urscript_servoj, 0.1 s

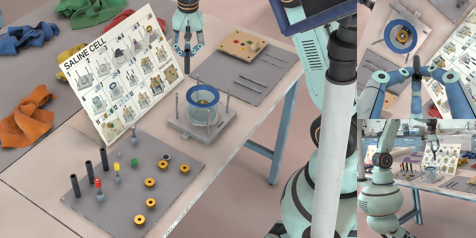R joints 9 17 90 2 64 -15, 492 -76 245, 1 0 -100, 99 10 1, 11, tips 0 -13 146, 13 7 146, -11 6 146. Torso joints 269. Base. Camera -181 870 1100, 43 -57 -70, -80 -60 -1
servoj([0.1567, 0.3013, 1.5680, 0.0283, 1.1255, -0.2691])
rq_move(235)
set_thumb([0.000, -0.013, 0.146])
set_index([0.013, 0.007, 0.146])
set_middle([-0.011, 0.006, 0.146])
set_torso([0.269])
set_base([0.000, 0.000, 0.0000])

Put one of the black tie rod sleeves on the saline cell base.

servoj([0.2288, 0.3180, 1.5668, 0.0333, 1.1170, -0.3425])
rq_move(255)
set_thumb([0.000, -0.002, 0.140])
set_index([-0.003, -0.003, 0.136])
set_middle([0.005, 0.000, 0.137])
